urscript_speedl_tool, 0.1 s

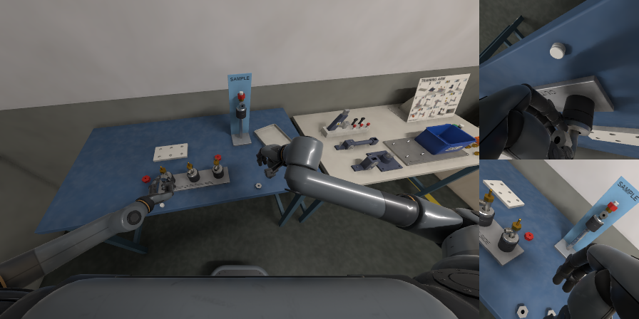R 99 484 337, -1 100 0, -37 0 93, 43, tips 17 17 123, 26 77 124, 6 76 124, -13 40 67. L -337 608 362, -18 1 98, -63 -77 -11, 18, tips 17 -30 123, 25 -63 124, 6 -66 124, -13 -42 57. Base. Head 0 52. Camera 696, 0 79 62, 100 0 0

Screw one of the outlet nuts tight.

speedl(in_tool([0.000, 0.000, 0.000, 0.00, 0.00, 0.00]), a=5) # right
rq_move(141) # right
set_thumb([0.000, 0.000, 0.000]) # right
set_index([0.000, 0.000, 0.000]) # right
set_middle([0.000, 0.000, 0.000]) # right
set_ring([0.000, 0.000, 0.000]) # right
speedl(in_tool([-0.004, 0.001, 0.001, -0.01, -0.01, 0.59]), a=5) # left
rq_move(246) # left
set_thumb([0.000, 0.000, 0.000]) # left
set_index([0.000, 0.000, 0.000]) # left
set_middle([0.000, 0.000, 0.000]) # left
set_ring([0.000, 0.000, 0.000]) # left
set_base([0.000, 0.000, 0.00])
set_head([0.00, 0.00])
